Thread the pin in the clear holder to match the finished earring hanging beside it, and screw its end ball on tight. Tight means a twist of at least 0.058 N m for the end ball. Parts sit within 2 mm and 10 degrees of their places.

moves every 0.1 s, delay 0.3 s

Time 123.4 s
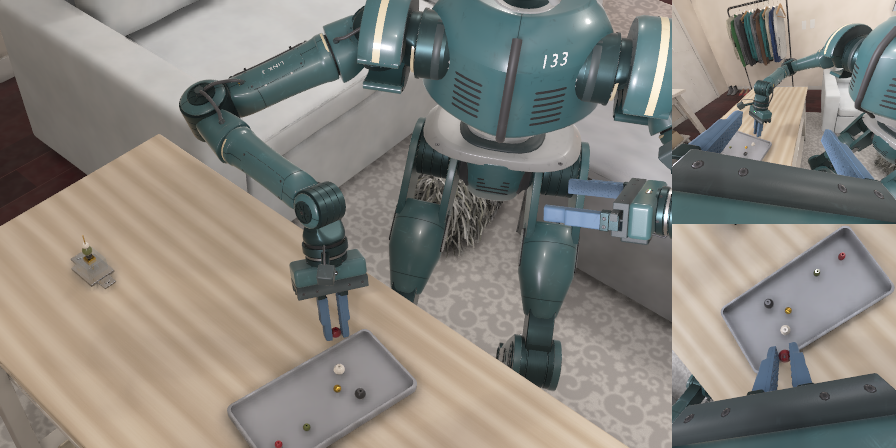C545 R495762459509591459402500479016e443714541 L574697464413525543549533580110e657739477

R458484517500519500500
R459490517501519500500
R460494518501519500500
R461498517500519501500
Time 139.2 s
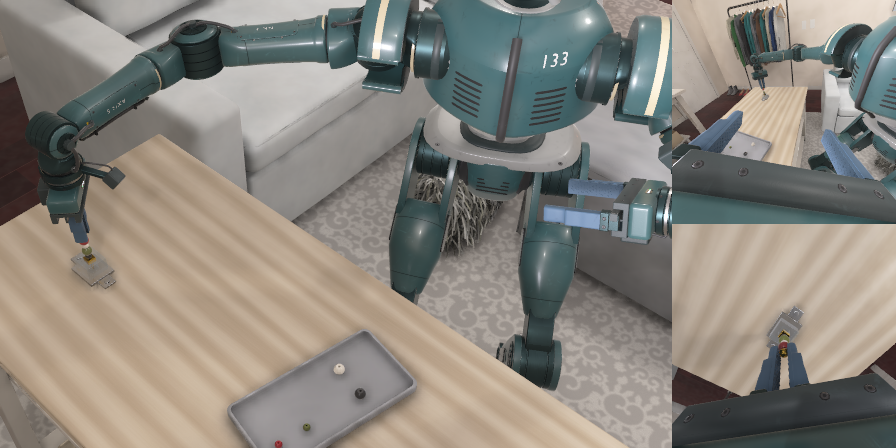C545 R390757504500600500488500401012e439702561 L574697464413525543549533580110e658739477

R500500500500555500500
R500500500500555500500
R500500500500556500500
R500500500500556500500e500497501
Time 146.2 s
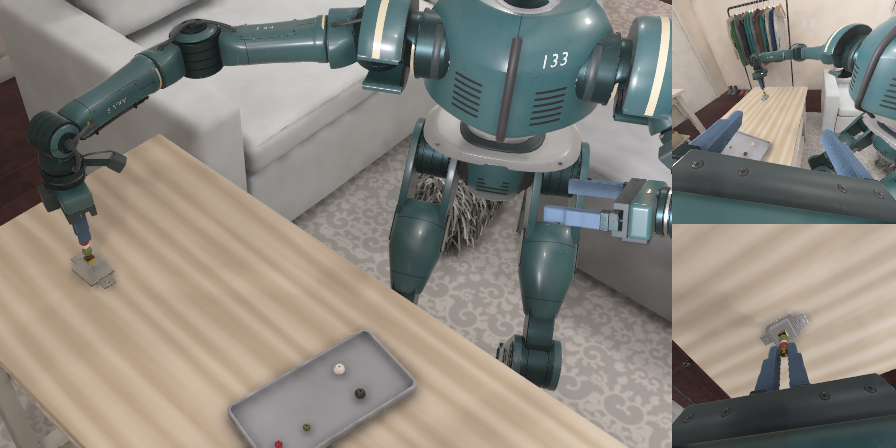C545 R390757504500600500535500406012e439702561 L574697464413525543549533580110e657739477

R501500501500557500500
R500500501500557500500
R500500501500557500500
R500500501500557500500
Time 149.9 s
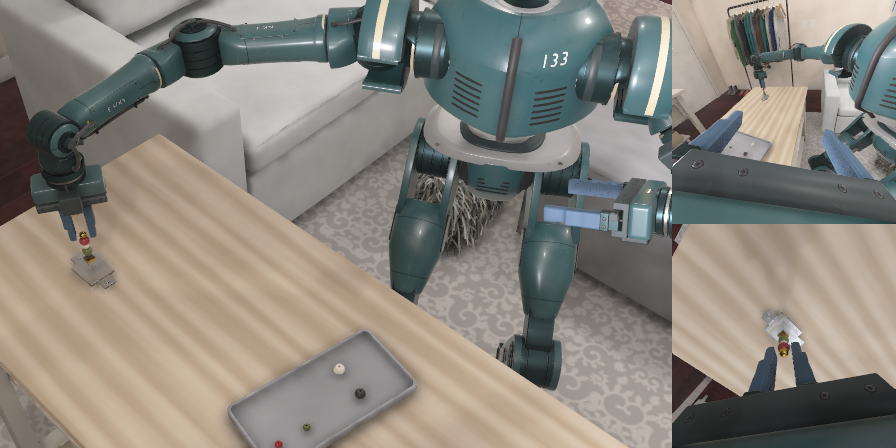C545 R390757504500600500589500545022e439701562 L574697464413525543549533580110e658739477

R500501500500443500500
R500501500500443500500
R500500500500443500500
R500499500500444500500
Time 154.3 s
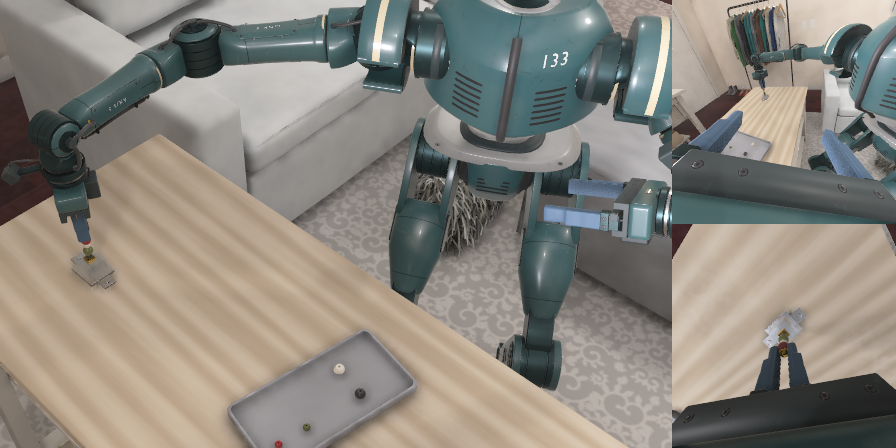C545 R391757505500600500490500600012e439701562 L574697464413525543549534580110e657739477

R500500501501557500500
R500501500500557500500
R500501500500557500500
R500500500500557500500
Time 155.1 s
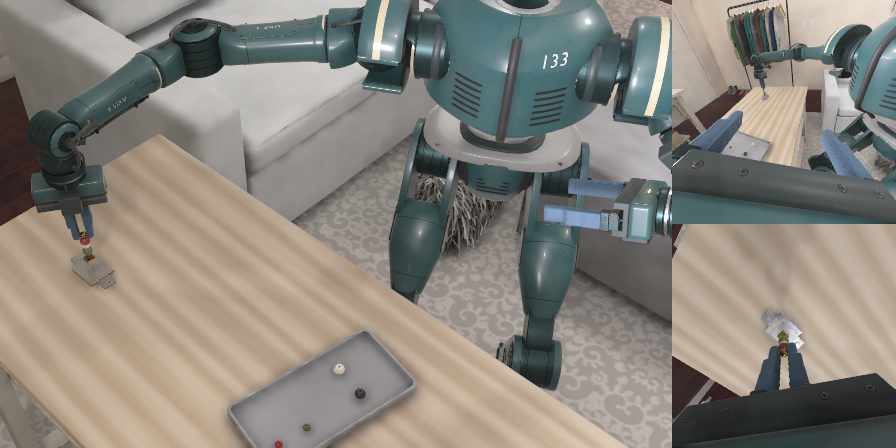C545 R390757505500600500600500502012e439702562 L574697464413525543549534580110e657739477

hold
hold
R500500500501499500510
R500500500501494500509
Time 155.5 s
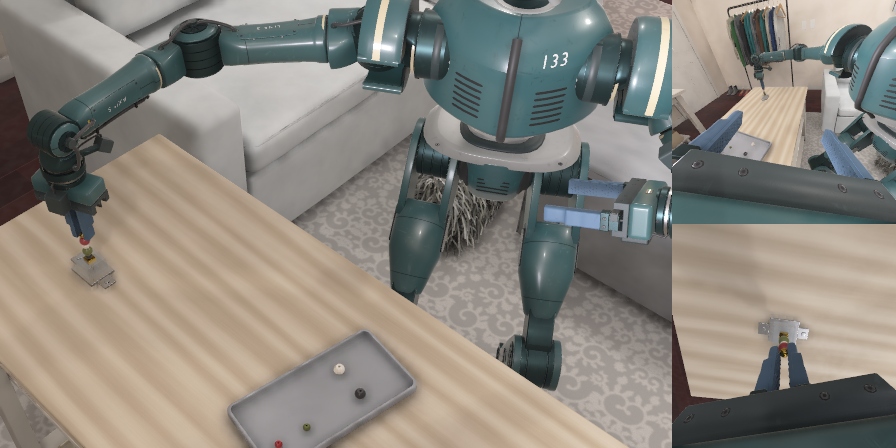C545 R391757505500600500593500462012e439702562 L574697464413525543549534580110e657739477

R500500500500475500500
R500500500499455500500
R500500500500445500500
R500500499500443500500
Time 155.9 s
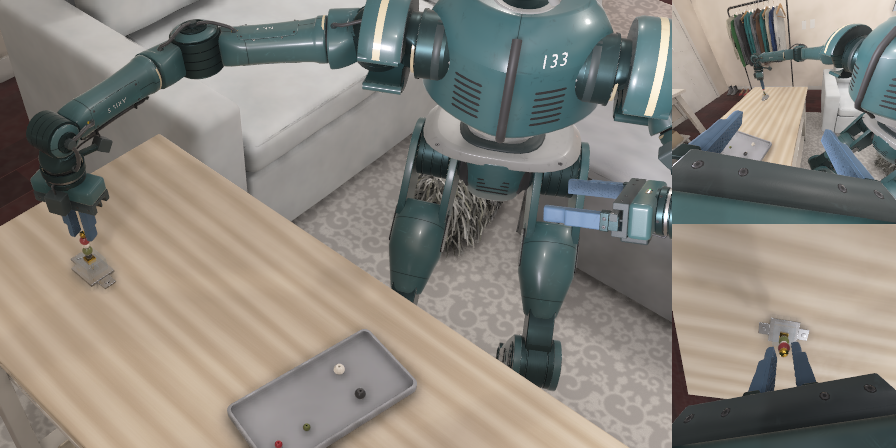C545 R391757505500600500597500477021e439702562 L574697464413525543549533580110e657739477

R500500499500443500500
R500500500500443500500
R500500500500442500500
R500500500500442500500
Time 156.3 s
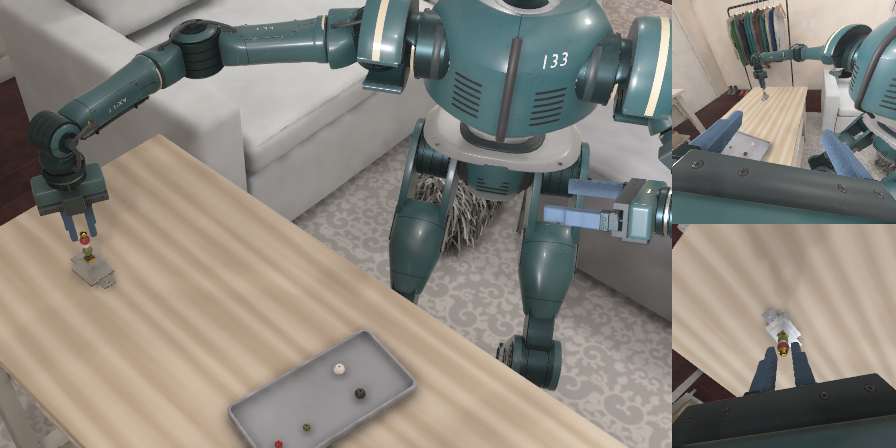C545 R391757504500600500584500554021e439702562 L574697464413525543549533580110e657739477

R500500500500443500500
R500500500500443500500
R499500501500443500500e499496500
R499500501500443500500
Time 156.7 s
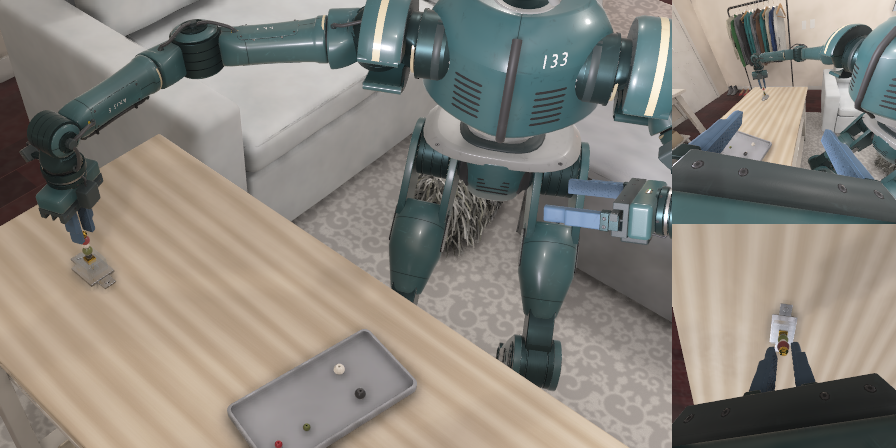C545 R391757504500600500517500599021e439702562 L574697464413525543549534580110e657739477

R500500500500443500500
R500501500500443500500
R500500500500442500500
R500500500500443500500
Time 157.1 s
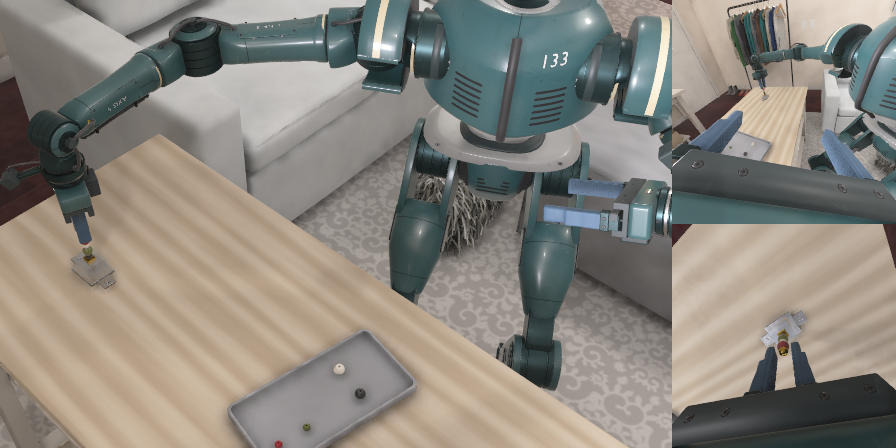C545 R390757505500600500440500580021e439701562 L574697464413525543549534580110e657739477

R500500500500443500500
R500500500500443499500
R500500500500443499500
R500500499500443500500
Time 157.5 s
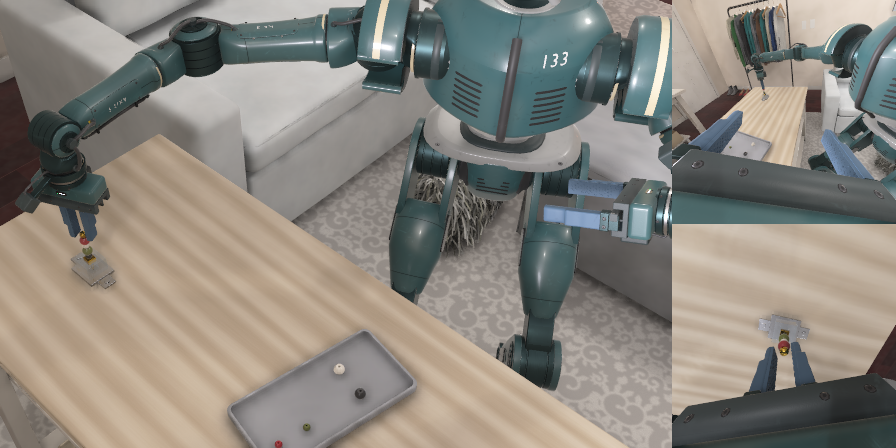C545 R391757505500600500400500510021e439701562 L574697464413525543549533580110e658739477

R500500500500443500500
R500500500500443500500
R500500500500442500500
R500500500500442500500
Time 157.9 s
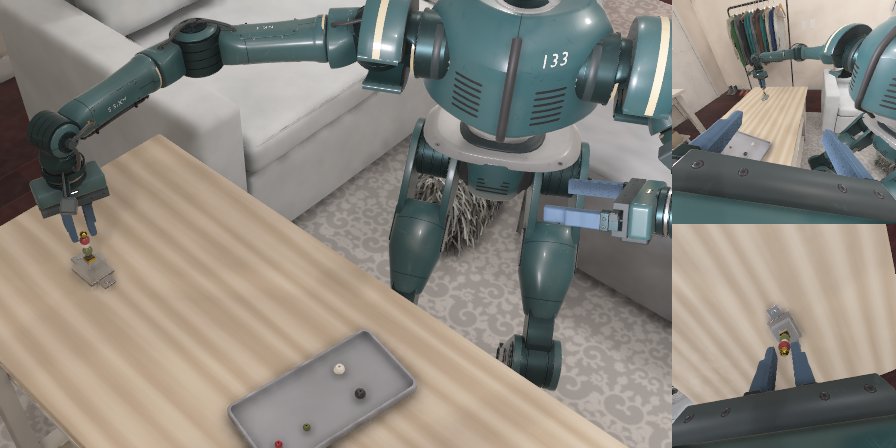C545 R390757505500600500425500434021e439701562 L574697464413525543549533580110e658739477

R500500500500443500500
R500500500500443500495
R500500500500443500500
R500500500501447500495
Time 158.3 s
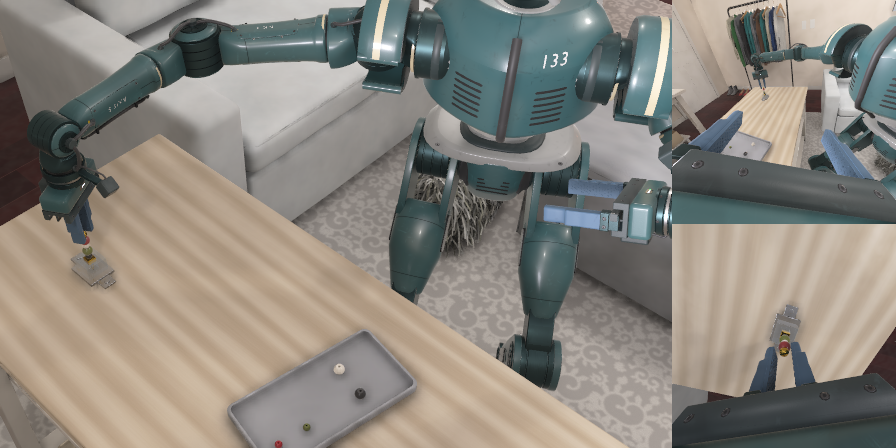C545 R390757505500600500498500400021e439701562 L574697464413525543549534580110e658739477

R500500500501468500495
R500500500500493500500
R500500500500523500496
R500500500500545500500
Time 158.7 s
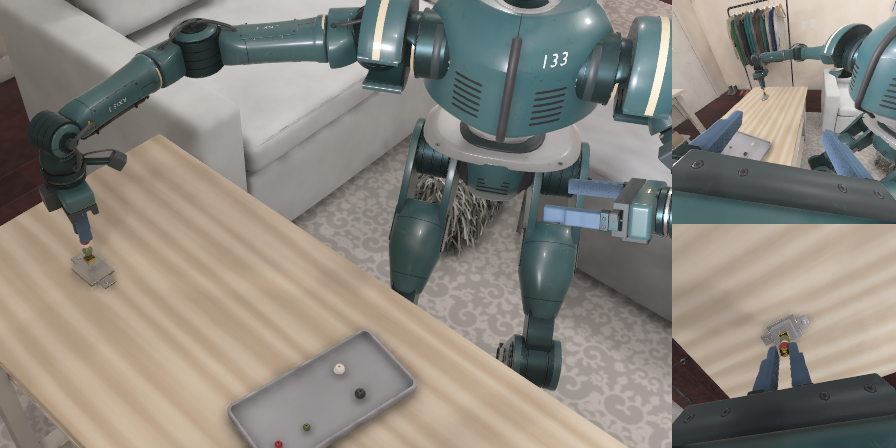C545 R390757505500600500562500422013e439702562 L574697464413525543549533580110e658739477

R500500500500556500500
R500500500500557500500
R500500501500557500500e500496502
R500500501500558501500
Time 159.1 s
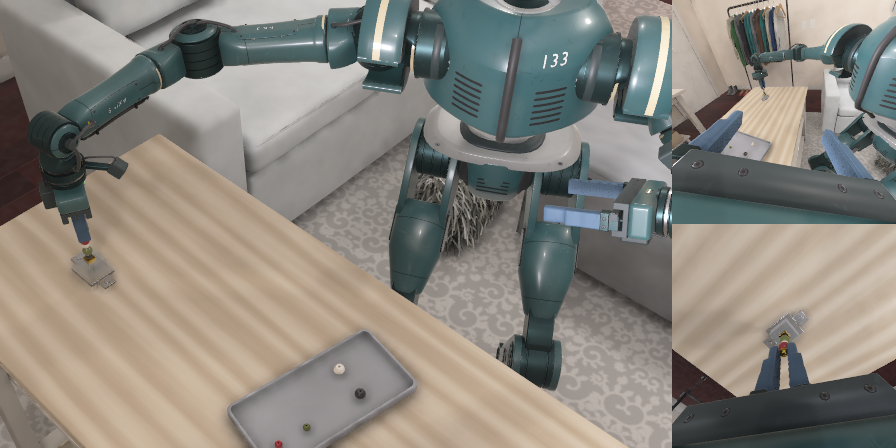C545 R390757504500600500515500401012e439702561 L574697464413525543549533580110e658739477

R500500501500557501500
R500500500500557500500
R499500500500558500500
R499500500500558500500
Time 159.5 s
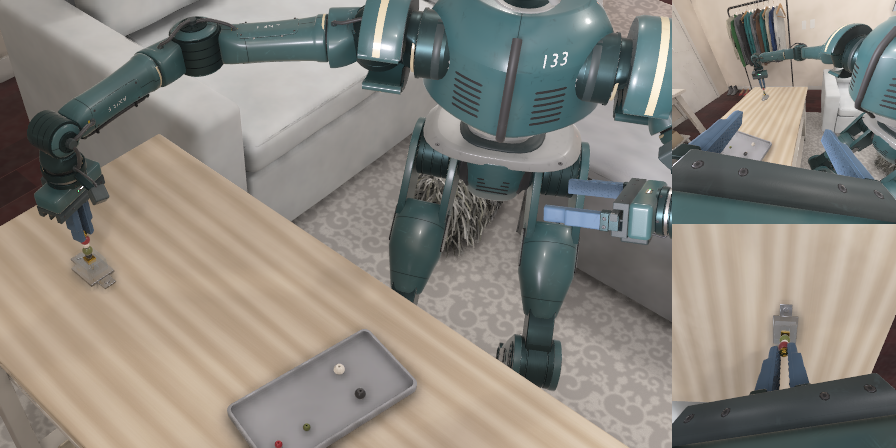C545 R391757505500600500438500422012e439701562 L574697464413525543549534580110e657739477

R500500500500557500500
R500500500500557501500
R500500500500557501500
R499500500500557501500
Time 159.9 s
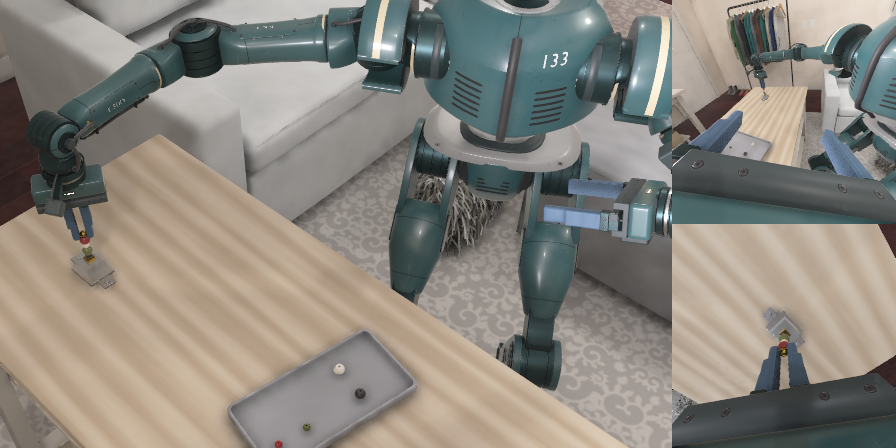C545 R390757505500600500400500493012e439701562 L574697464413525543549533580110e658739477

R499500500500557500500
R500500501500557500500
R500500501500558500500
R500500500501557500500
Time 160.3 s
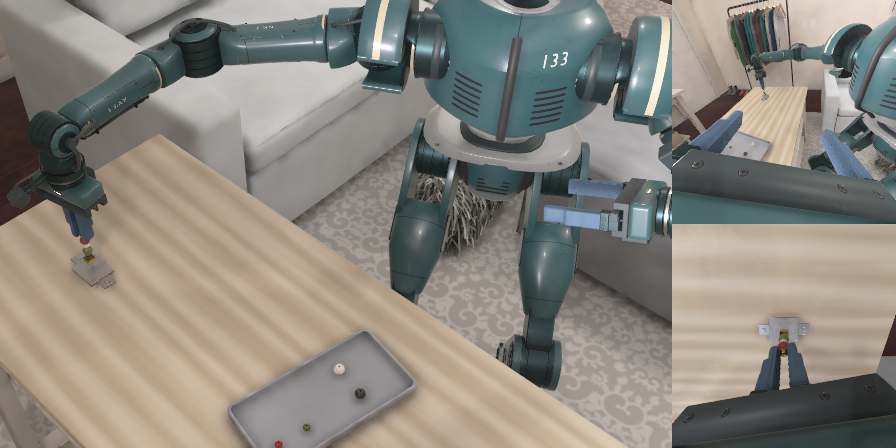C545 R390757505500600500427500568012e439702562 L574697464413525543549533580110e658739477

R500500500501557500500
R500500500501557501500
R500500501500557501500
R500500500500557500500
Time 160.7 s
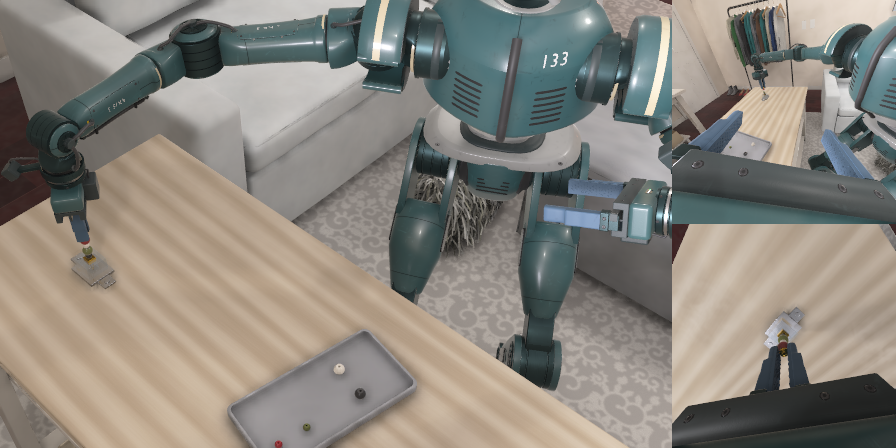C545 R390757505500600500501500600012e439702561 L574697464413525543549533580110e658739477

R500500500500557500500
R500500500500557500500
R500500500500558500500e499495500
R500500500500557500500
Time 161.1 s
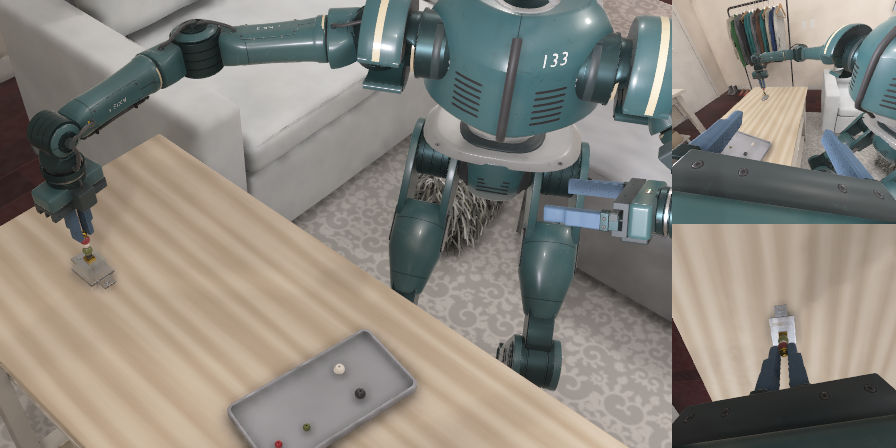C545 R390757505500600500573500568012e439702562 L574697464413525543549533580110e657739477

R500500500500557500500
R500500500500554501500
R499500500500534501500
R499500500500514500500
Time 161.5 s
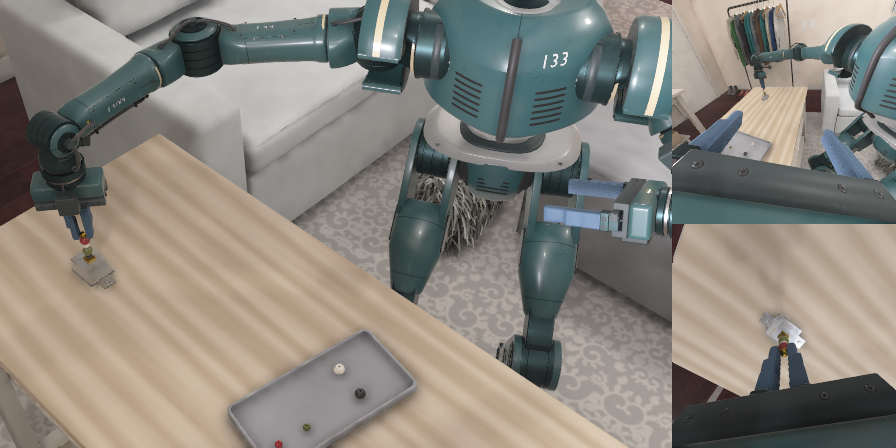C545 R390757505500600500600500492012e439701562 L574697464413525543549533580110e657739477

hold
hold
R500500500500498501510
R500500500500493501509
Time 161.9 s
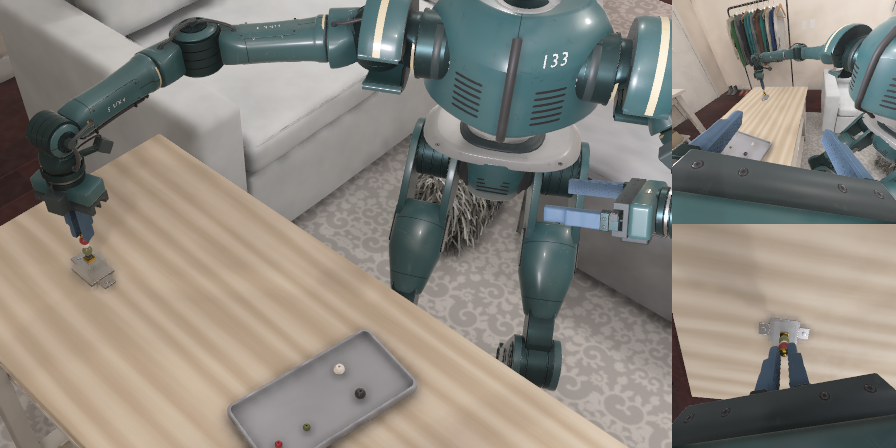C545 R390757505501600500592499461012e439701561 L574697464413525543549533580110e657739477

R500500500500474500500
R500500500500455500500
R500500500500445500500
R500500500500443500500
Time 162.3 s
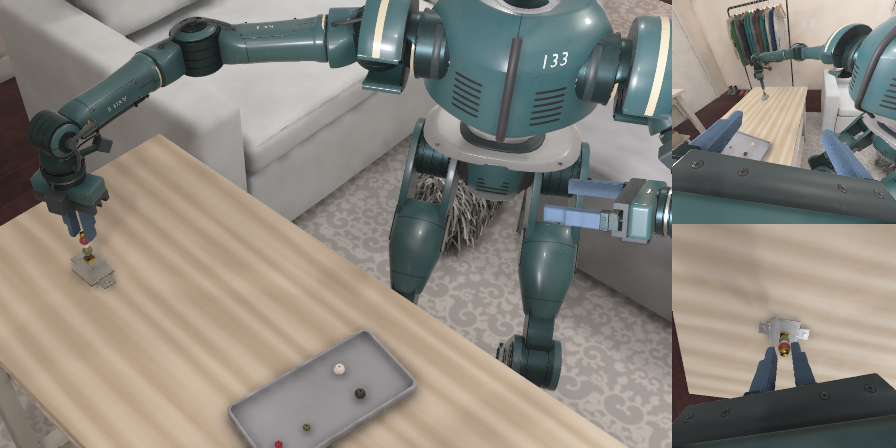C545 R390757505500600500597500477021e439701562 L574697464413525543549534580110e657739477

R500500500501443500500
R500500500501443500500
R500500500500443500500
R500500500500442500500
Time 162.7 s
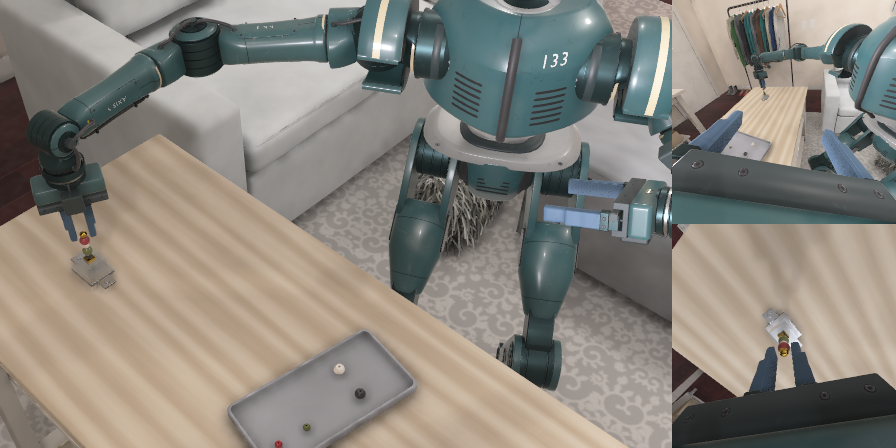C545 R390757505500600500584500554021e439701562 L574697464413525543549533580110e657739477

R500500500500442500500
R500500500500443499500
R500500500500443499500
R500500500500443500500
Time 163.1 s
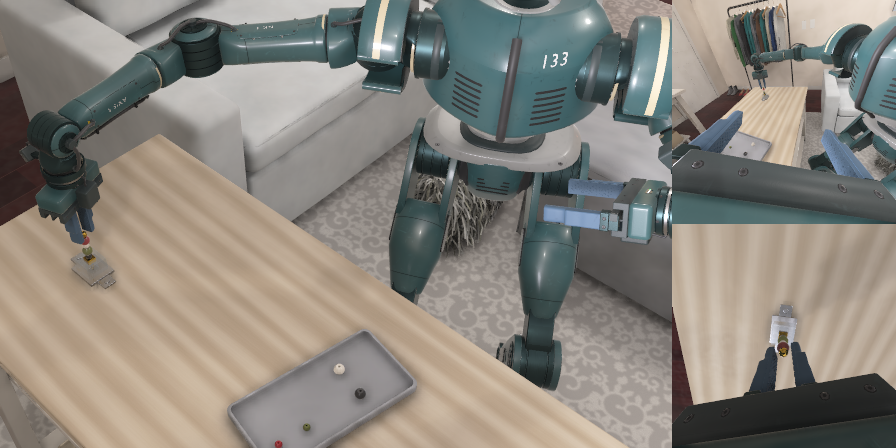C545 R390757505499600500517500599021e439701562 L574697464413525543549533580110e657739477

R500500500500443500500
R500500500500443500500
R500500500500443500500
R500500500500443500500
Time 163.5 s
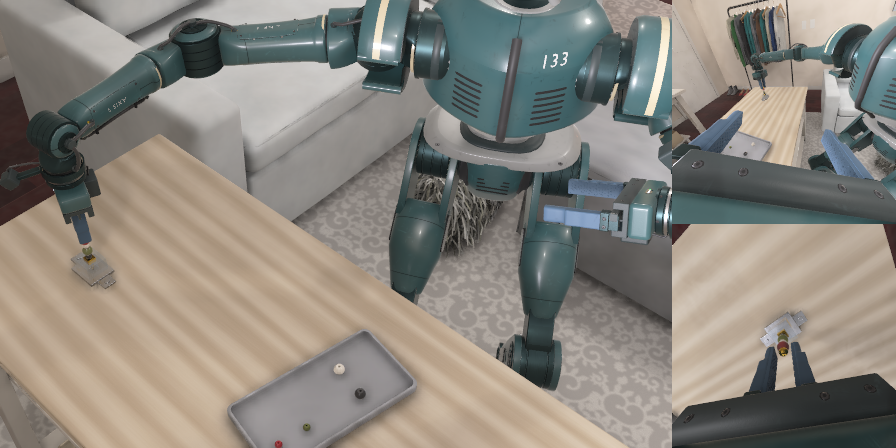C545 R390757505500600500440500580021e439702562 L574697464413525543549533580110e657739477

R500500500500443499500
R500500500500443499500
R500500500500442500500
R500500500500443500500
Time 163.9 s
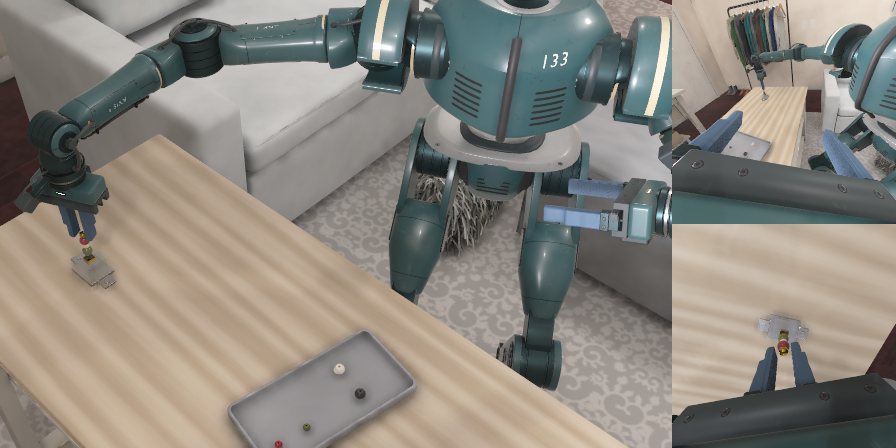C545 R390757505500600500401500510021e439702562 L574697464413525543549534580110e657739477

R500500500500443500500
R500500500500442500500
R500500500500443500500
R500500500500443500500
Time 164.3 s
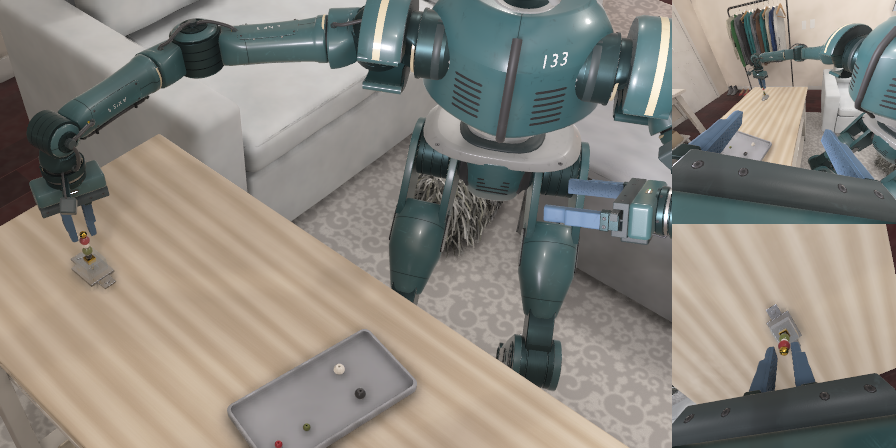C545 R390757505500600500425500434021e439702562 L574697464413525543549533580110e657739477

R500500500500443499500
R500500500500443499495
R500500500500443500500
R500500500500446500495e500496501
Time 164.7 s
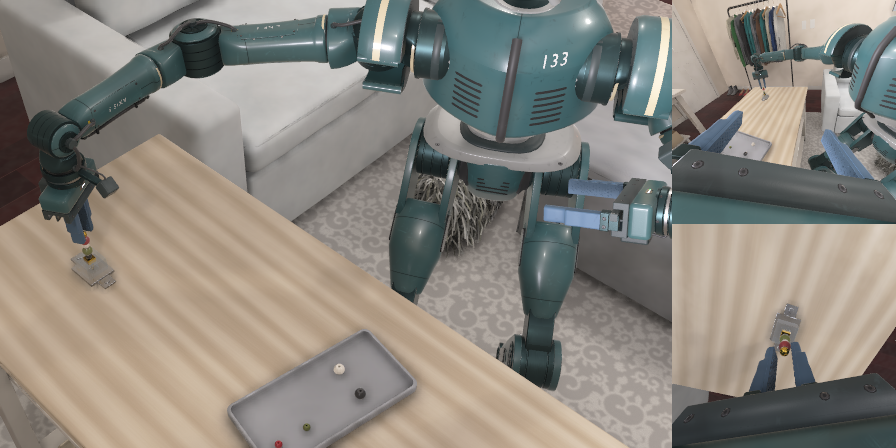C545 R390757505500600500498500400021e439702562 L574697464413525543549533580110e657739477

R500500500500467500500
R500500500500493500496
R500500500500523500500
R500500500500545500500
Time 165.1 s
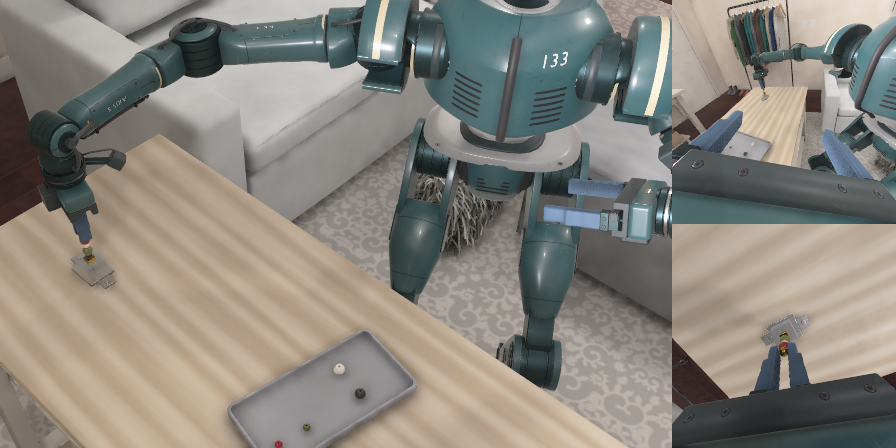C545 R390757505500600500562500422013e439701562 L574697464413525543549534580110e658739477

R500500500500555500500
R500500500501557501500
R500500501501557501500
R500500501500557500500
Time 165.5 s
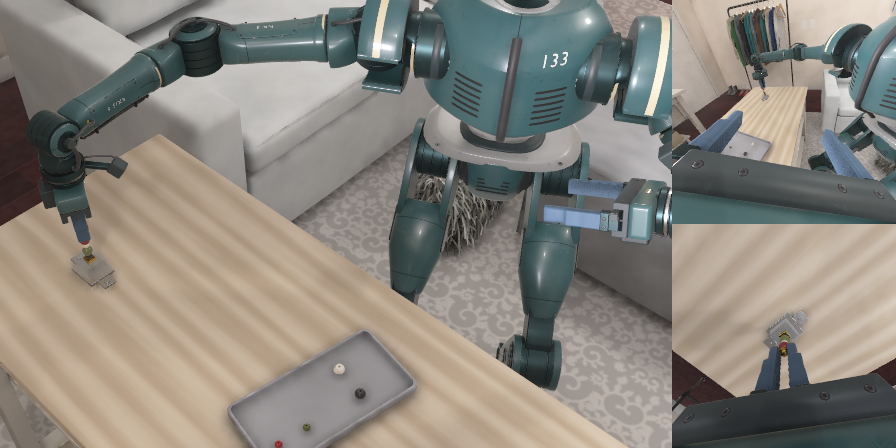C545 R390757505500600499515499401012e439701562 L574697464413525543549533580110e658739477

R500500501500558500500
R500500500500558500500
R500500500500557500500
R500500500500557500500
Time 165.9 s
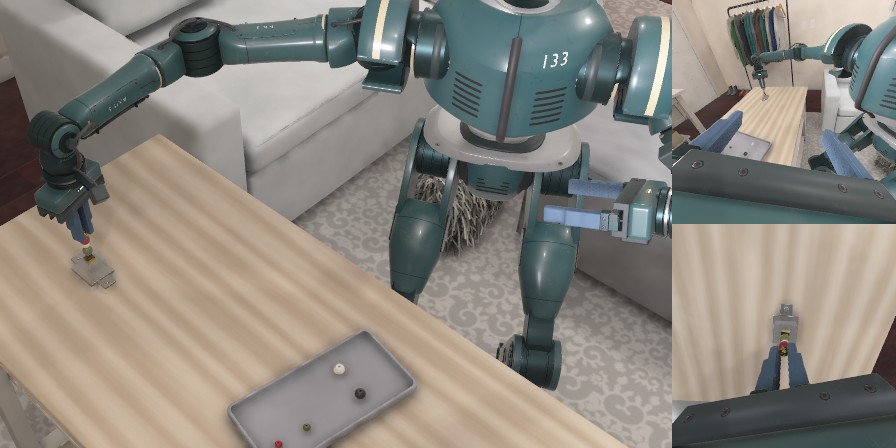C545 R390757505500600500438500422012e439701562 L574697464413525543549533580110e658739477

R500500500500558501500
R500500500500558501500
R499500500500556501500
R499500500500557500500
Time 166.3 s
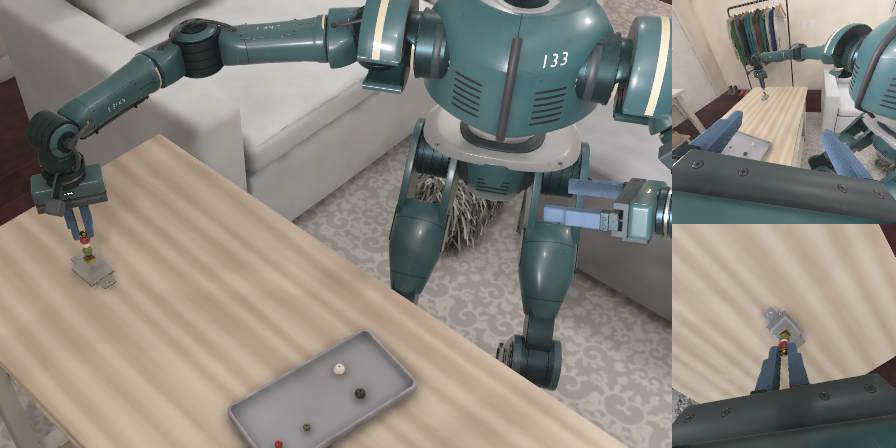C545 R390757505500600500400500493012e439702562 L574697464413525543549533580110e658739477

R499500500500557500500
R500500500500558501500
R500500500501557501500
R500500500501557500500
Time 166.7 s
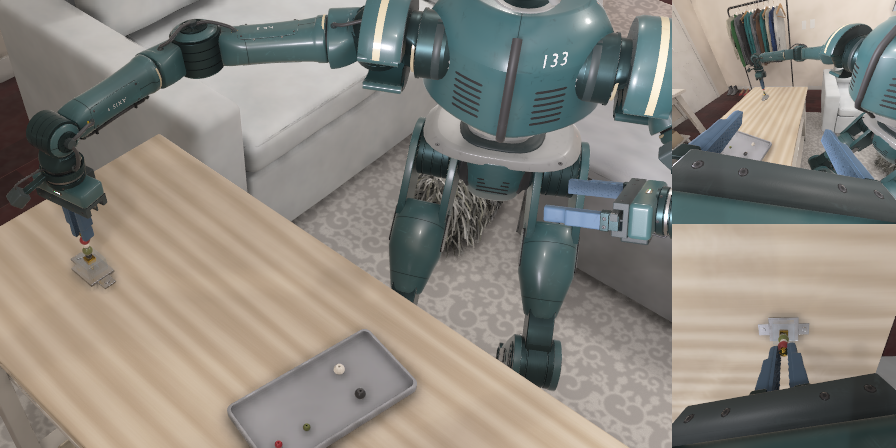C545 R390757505500600500427501568012e439702562 L574697464413525543549533580110e658739477

R500500500500557500500e500497501
R500500501500558500500
R500500501500557500500
R500500500500558500500
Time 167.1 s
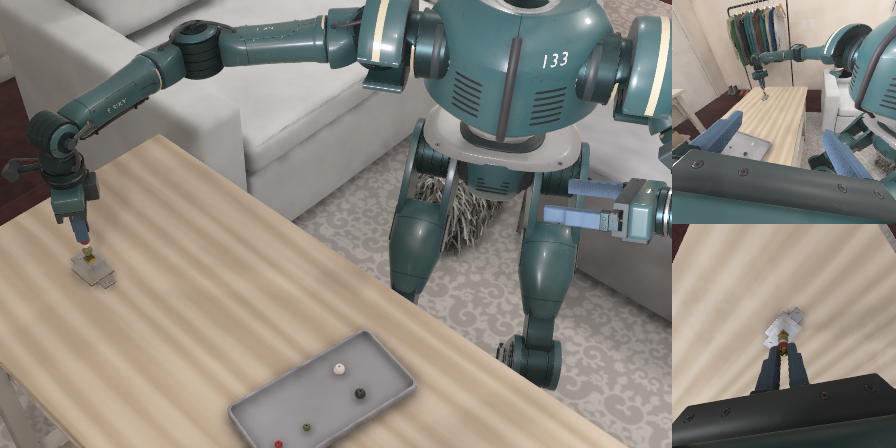C545 R390757505500600500500500600012e439702562 L574697464413525543549533580110e657739477

R500500500500557500500
R500500500500557500500
R500500500500558500500
R500500500500557500500
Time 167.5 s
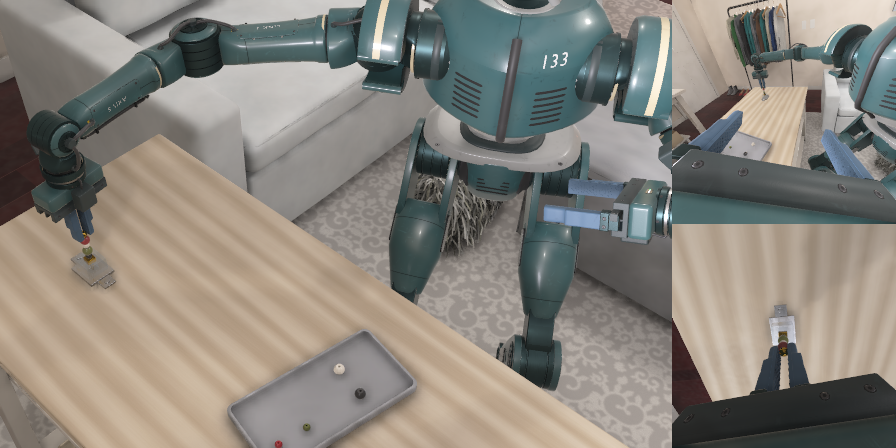C545 R390757505500600500573500568012e439701562 L574697464413525543549533580110e657739477

R500500500500558500500
R500500500500553500500
R500500500500535500500
R500500500500514500500
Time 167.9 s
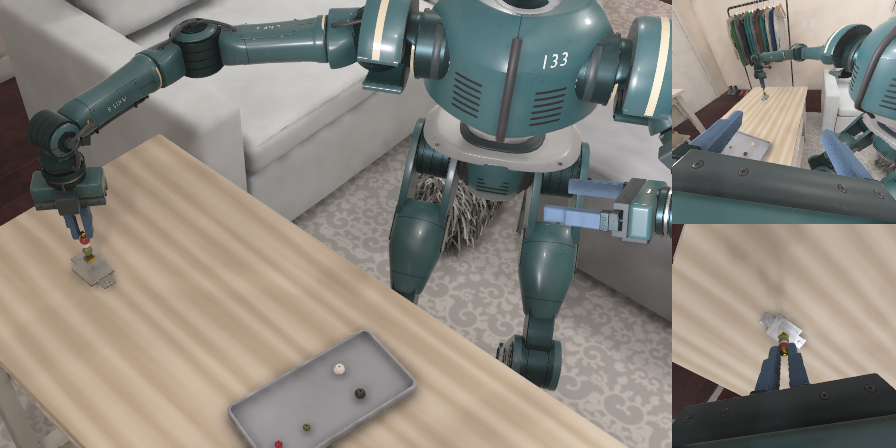C545 R390757505500600500600500492012e439702562 L574697464413525543549534580110e657739477

hold
hold
R500500500500498500510
R500500500500494500509
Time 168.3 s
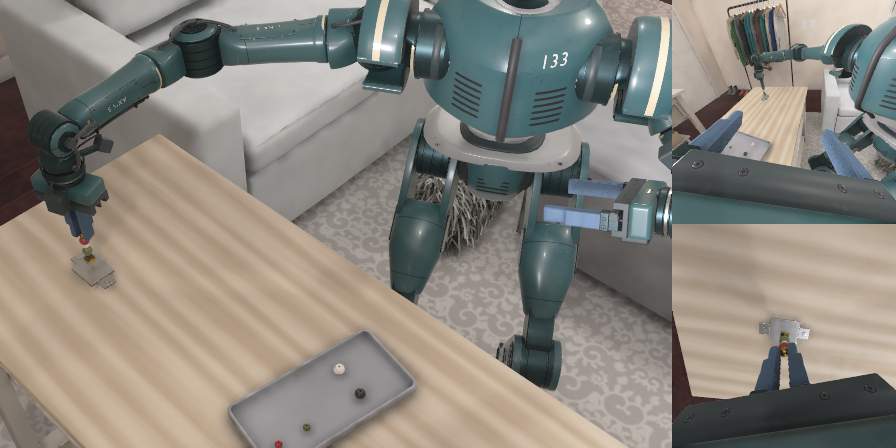C545 R390757505500600500593500462012e439702562 L574697464413525543549533580110e657739477

R500500500500476500500
R500500500500457500500
R500500500500447500500
R500500500500446500500
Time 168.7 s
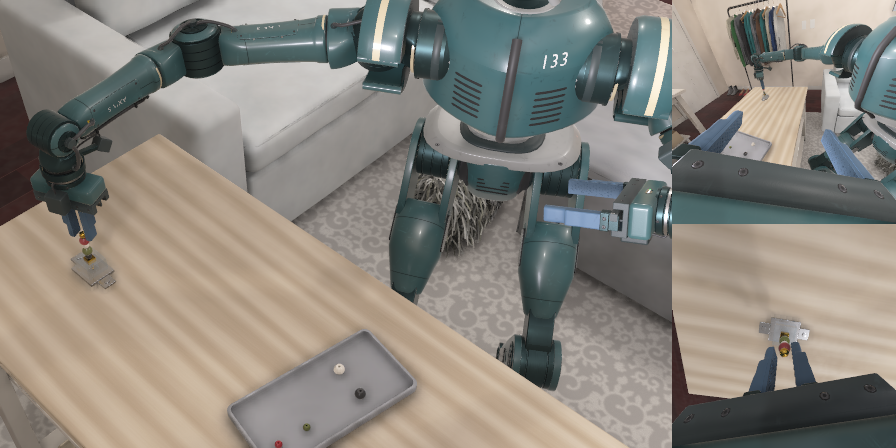C545 R390757505500600500597500476021e439702562 L574697464413525543549533580110e657739477

R500501500500445500500
R500501500500445500500
R500500500500445500500
R500500500500446500500
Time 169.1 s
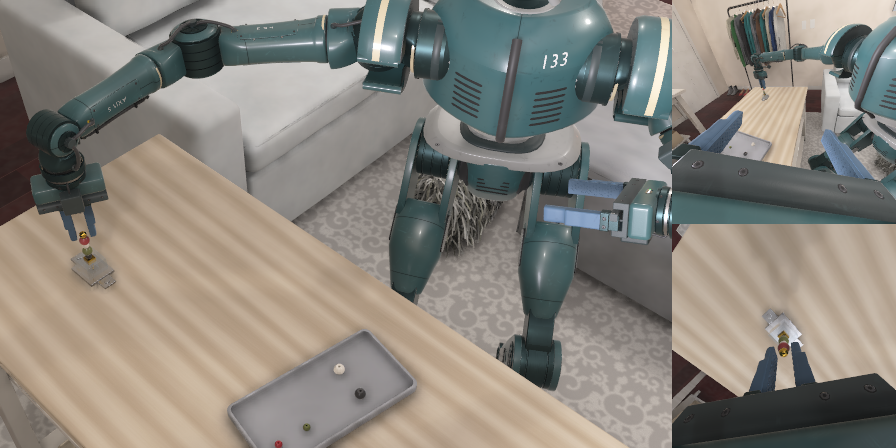C545 R390757505500600500586500551021e439702562 L574697464413525543549533580110e657739477

R500500500500446500500
R500500500500445500495
R500500500500445500500e500496501
R500500499500449500495
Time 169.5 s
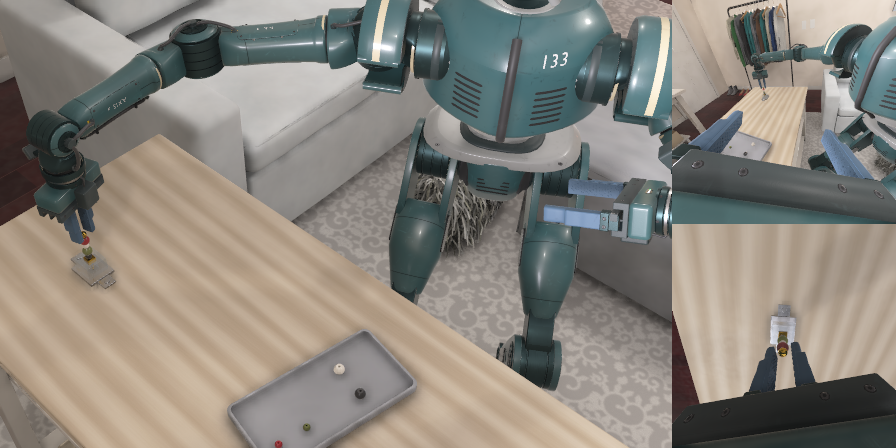C545 R390757505500600500525500597021e439702562 L574697464413525543549533580110e657739477

R500499500500468500500
R500500500500493500496
R500500500500522500500
R500500500500543500497
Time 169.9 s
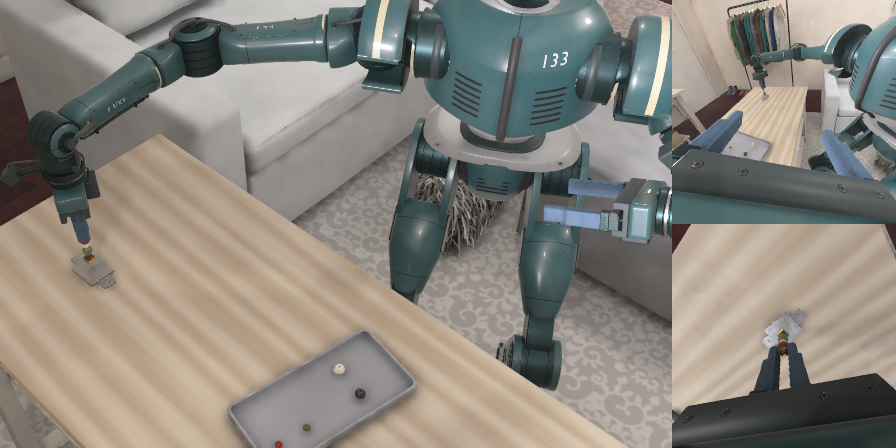C545 R390757505500600500460500592013e439701562 L574697464413525543549534580110e658739477

R500500500500554501497
R500500500500555501505
R500500500500556500500
R500500500500554500500
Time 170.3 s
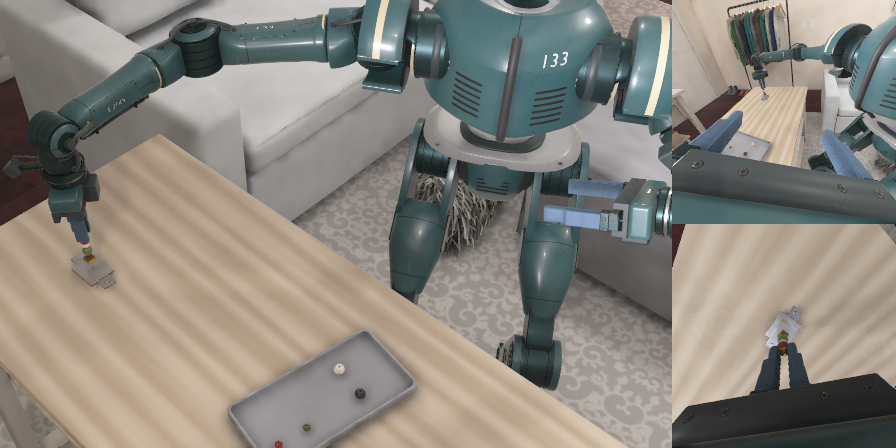C545 R390757505500600500508500600012e439701562 L574697464413525543549533580110e658739477

R500500500500555500500
R500500500500555500500
R500500500500556500500
R500500500500555500500
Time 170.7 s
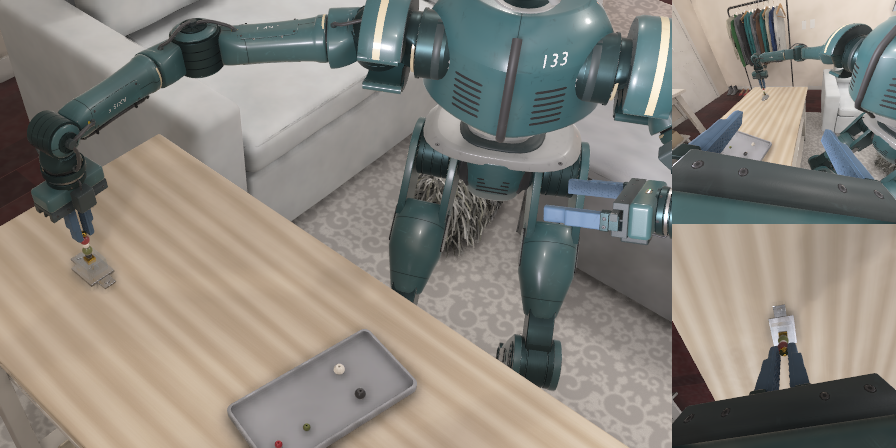C545 R390757505500600500577500564012e439702562 L574697464413525543549533580110e658739477

R500500500500555500500
R500500500500551500500
R500500500500533500500
R500500500500513500500
